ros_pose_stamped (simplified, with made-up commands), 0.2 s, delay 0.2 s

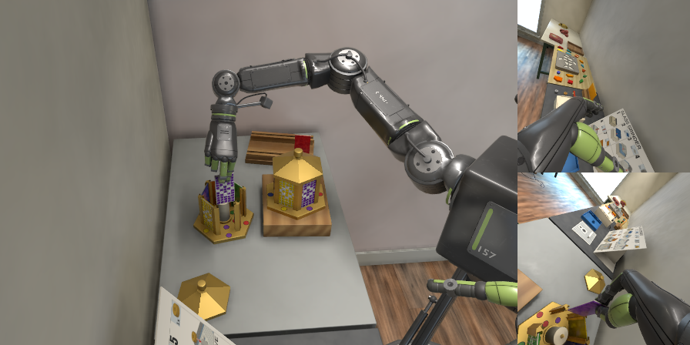R 270 -627 221, 13 -9 -99, 64 77 2, 1, tips 15 37 124, 24 51 126, 6 55 125, -11 43 56, -22 42 51. L 459 1 477, 60 -70 -38, -71 -69 16, 96, tips 15 12 123, 21 -106 124, 4 -106 125, -13 -107 122, -28 -104 102. Base. Camera 832 53 985, -54 -54 -65, -71 71 0
right_pose: {position: {x: 0.2700, y: -0.6268, z: 0.2208}, orientation: {x: 0.341, y: 0.937, z: -0.019, w: 0.078}}
right_gripper: {position: 0.0006}
right_thumb: {thumb_x: 0.0146, thumb_y: 0.0371, thumb_z: 0.1243}
right_index: {index_x: 0.0235, index_y: 0.0505, index_z: 0.1257}
right_middle: {middle_x: 0.0064, middle_y: 0.0549, middle_z: 0.1253}
right_ring: {ring_x: -0.0105, ring_y: 0.0428, ring_z: 0.0556}
right_little: {little_x: -0.0222, little_y: 0.0420, little_z: 0.0510}
left_pose: {position: {x: 0.4587, y: 0.0009, z: 0.4767}, orientation: {x: 0.781, y: -0.282, z: 0.484, w: 0.276}}
left_gripper: {position: 0.0960}
left_thumb: {thumb_x: 0.0150, thumb_y: 0.0120, thumb_z: 0.1231}
left_index: {index_x: 0.0211, index_y: -0.1057, index_z: 0.1242}
left_middle: {middle_x: 0.0040, middle_y: -0.1062, middle_z: 0.1253}
left_ring: {ring_x: -0.0126, ring_y: -0.1069, ring_z: 0.1215}
left_little: {little_x: -0.0282, little_y: -0.1044, little_z: 0.1022}
base: {forward: 0.0000, left: 0.0000, turn_left: 0.000}

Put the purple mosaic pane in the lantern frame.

right_pose: {position: {x: 0.2693, y: -0.6263, z: 0.2101}, orientation: {x: 0.341, y: 0.937, z: -0.019, w: 0.078}}
right_gripper: {position: 0.0000}
right_thumb: {thumb_x: 0.0171, thumb_y: 0.0477, thumb_z: 0.1208}
right_index: {index_x: 0.0233, index_y: 0.0491, index_z: 0.1245}
right_middle: {middle_x: 0.0056, middle_y: 0.0519, middle_z: 0.1240}
right_ring: {ring_x: -0.0103, ring_y: 0.0426, ring_z: 0.0557}
right_little: {little_x: -0.0218, little_y: 0.0421, little_z: 0.0511}
left_pose: {position: {x: 0.4584, y: 0.0015, z: 0.4768}, orientation: {x: 0.781, y: -0.282, z: 0.484, w: 0.277}}
